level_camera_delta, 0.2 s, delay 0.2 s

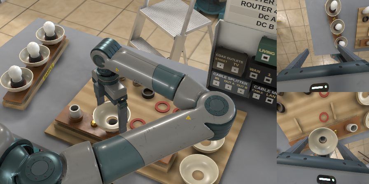R -93 922 835, 0 100 0, 57 0 -82, 122. L -591 712 1193, 0 100 0, 90 0 -43, 128. Base. Camera 1917, 0 70 72, 100 1 0

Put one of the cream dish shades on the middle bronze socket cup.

R502504500500500500478 L500500500 B500500500
